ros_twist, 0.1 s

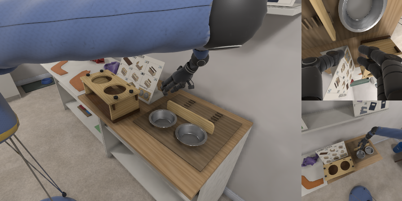R 787 -405 197, 2 55 -84, -90 37 22, 30, tips 0 -28 175, 15 24 177, -15 24 177. Base. Camera 55 -794 685, 68 48 -56, 57 -82 0

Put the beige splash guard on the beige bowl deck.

twist: {linear: {x: 0.045, y: -0.276, z: -0.032}, angular: {x: 0.20, y: -0.47, z: 0.30}}
gripper: {position: 0.035}
thumb: {thumb_x: 0.000, thumb_y: 0.000, thumb_z: 0.000}
index: {index_x: 0.000, index_y: 0.025, index_z: 0.002}
middle: {middle_x: 0.000, middle_y: 0.025, middle_z: 0.002}
cmd_vel: {linear: {x: 0.000, y: 0.000}, angular: {z: 0.00}}
